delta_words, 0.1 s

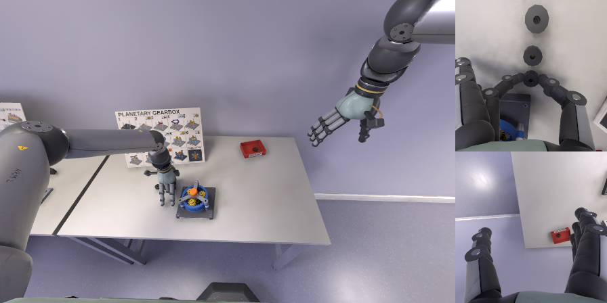R 337 348 384, 0 100 0, -100 0 2, 126, tips 0 -75 145, 23 74 147, 0 74 147, -23 74 147. L -267 722 441, 0 100 0, 4 0 100, 19, tips 0 19 144, 23 -92 138, 0 -18 146, -23 -89 140. Base. Camera 744, 0 73 68, 100 0 0

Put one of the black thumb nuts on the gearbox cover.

R right 0i500500500m500500500 L up 12 tipaway 0 close 15t500493498i500503502m500513496r500503502 B500500500
